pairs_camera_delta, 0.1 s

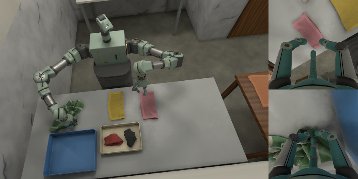R -500 277 1260, 6 48 88, -82 53 -24, 9, tips 0 -11 147, 12 6 148, -12 7 147. L 59 12 1129, 7 61 79, -99 -3 12, 40, tips 0 28 147, 25 -14 147, -24 -14 147. Base. Camera 2029, -5 -48 -88

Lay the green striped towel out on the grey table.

R: position x=-3 y=+0 z=+3 rotation rx=+0.1 ry=+0.0 rz=+0.0 grip=-9 thumb thumb_x=+0 thumb_y=+5 thumb_z=+0 index index_x=-6 index_y=-3 index_z=-1 middle middle_x=+5 middle_y=-3 middle_z=+0 | L: position x=+0 y=+0 z=+0 grip=-1 thumb thumb_x=+0 thumb_y=+1 thumb_z=+0 index index_x=+0 index_y=+0 index_z=+0 middle middle_x=+0 middle_y=+0 middle_z=+0 | base forward=+0 left=+0 turn_left=+0.0
